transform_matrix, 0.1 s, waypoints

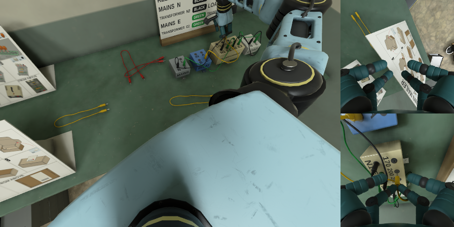R 410 -661 127, -14 -30 -94, 89 -47 1, 33, tips 19 -24 109, 19 24 109, -19 9 129, -19 -8 129. L 460 330 328, -1 0 -100, -67 74 0, 32, tips 19 24 109, 19 -24 109, -19 -17 131, -19 17 131. Base. Head -40 68. Camera 97 -38 592, 29 -24 -93, -64 -76 0
right matrix: 0.443 0.885 -0.142 0.410 0.834 -0.465 -0.298 -0.661 -0.329 0.014 -0.944 0.127; gripper: 0.033; thumb: 0.019 -0.024 0.109; index: 0.019 0.024 0.109; middle: -0.019 0.009 0.129; ring: -0.019 -0.008 0.129
left matrix: -0.739 -0.673 -0.006 0.460 -0.673 0.740 -0.002 0.330 0.006 0.002 -1.000 0.328; gripper: 0.032; thumb: 0.019 0.024 0.109; index: 0.019 -0.024 0.109; middle: -0.019 -0.017 0.131; ring: -0.019 0.017 0.131
base: 0.000 0.000 0.000
head: -0.700 1.180

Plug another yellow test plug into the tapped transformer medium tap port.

right matrix: 0.445 0.885 -0.134 0.410 0.835 -0.465 -0.295 -0.661 -0.323 0.019 -0.946 0.113; middle: -0.019 -0.006 0.121; ring: -0.019 0.007 0.121
left matrix: -0.746 -0.666 -0.002 0.460 -0.666 0.746 0.003 0.330 -0.001 0.003 -1.000 0.328; middle: -0.019 -0.016 0.131
head: -0.705 1.174
